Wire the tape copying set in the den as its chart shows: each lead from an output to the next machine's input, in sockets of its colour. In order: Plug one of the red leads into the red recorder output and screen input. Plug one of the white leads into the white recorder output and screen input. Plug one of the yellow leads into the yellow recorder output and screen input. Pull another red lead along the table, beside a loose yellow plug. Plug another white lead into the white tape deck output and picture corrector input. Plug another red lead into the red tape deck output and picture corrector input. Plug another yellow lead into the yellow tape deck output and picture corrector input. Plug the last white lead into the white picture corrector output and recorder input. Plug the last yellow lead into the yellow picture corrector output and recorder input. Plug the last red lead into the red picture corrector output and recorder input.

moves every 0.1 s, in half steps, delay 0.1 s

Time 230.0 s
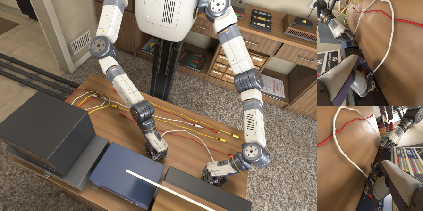C552 R511688320479585451592501462001t519535607i520557608m507545562r490543556l478542551e451625414 L570688296491584446591486462001t518465607i519443609m506455563r490457556l479458551e609629387

R498502498t501509496i501492496 L500502498t501492496i501508495
R498502500t499500500i500499500 L502502502t500499500i500501500
R500502502t500498500i500502500 L504502504t500502500i500498500
R500502504t500496500i499503500 L504502504t500504500i500497500
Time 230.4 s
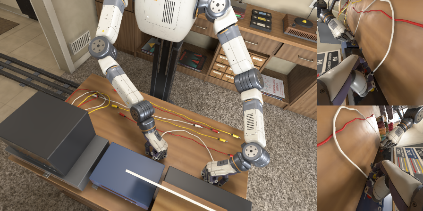C552 R511688320479585451592500462001t519534607i520557608m507545562r490543556l478542551e450625414 L570688296491584446591486462001t518465607i519443609m506455563r490457556l479458551e609629388

R504502510t500497500i500503500 L504502510
R506502514t500499500 L504502516t500502500i500498500
R508504516t500501500i500502500m500500501r500499501l500500501 L504504518t500499500
R508506514i499501500m500499505r500498504l500498504 L504506516i499498499m500501505r500501502l500501501
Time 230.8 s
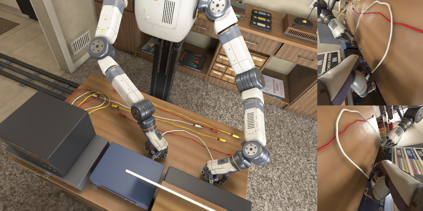C552 R512689322479585451592501462006t519532607i520560608m507545562r490543556l478542551e449626415 L571688298491584446592486462006t517468607i519440609m506455563r490457556l479458551e611630390

Rt499501500m500499506l500499503 L502506508t500499500i499499499m500502507r500502506l500502505
Rm500500506r500498506l501498505 Lm500502507r500501504l500501504
R502500500i499500500m500500506r500500504l501500503 Lm500500506r500501503l501501506
Rm500500505r500500504l500500503 Lm500500505r500502504
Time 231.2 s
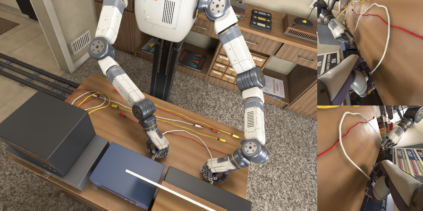C552 R513689324479585451592501462005t518533607i519561608m506544569r490541561l478540555e449627415 L572689300491584446592486462004t518467607i518439608m506457570r490459560l478460555e613630391

Rm500499504r500500502l500500502 Ll500501504
Rm500500502r500499503
Rr500500502l500500501 Lr500500502
Rt500505500i501495500r500500502l501499502 Lt500495500i500505500r500499502
hold
